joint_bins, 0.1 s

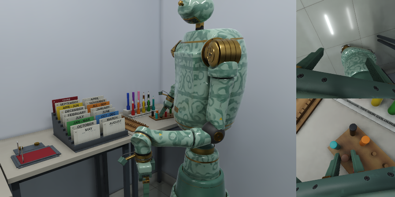R joints -42 -3 56 115 76 -73 -23, 102 -507 834, 49 -12 -87, -23 -97 0, 28. L joints 2 -1 2 98 39 -119 38, 355 247 775, 0 0 -100, 0 -100 0, 110. Torso joints 412. Base. Camera 474 1032 1321, -17 -96 -23, -98 18 -1

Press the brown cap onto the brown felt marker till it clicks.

127 130 128 128 129 125 132 0 128 128 128 128 128 128 128 255 128 128 128 128
